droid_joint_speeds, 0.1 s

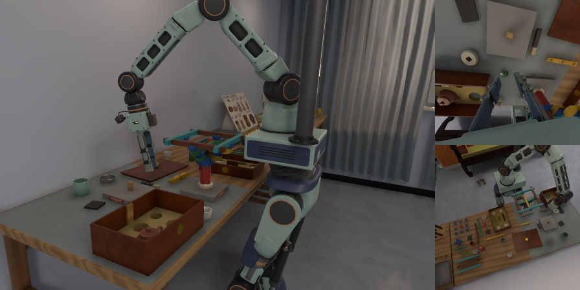R joints -48 41 -19 99 18 54 -2, 400 269 942, -19 -7 -98, 38 -92 -1, 38. Torso joints 429. Base. Camera -245 1054 1273, 43 -87 -25, -89 -45 3

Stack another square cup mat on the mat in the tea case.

[0.40, -0.03, -0.11, 0.06, 0.01, -0.08, -0.40, 0.68, -0.001, 0.000, 0.000, 0.00]
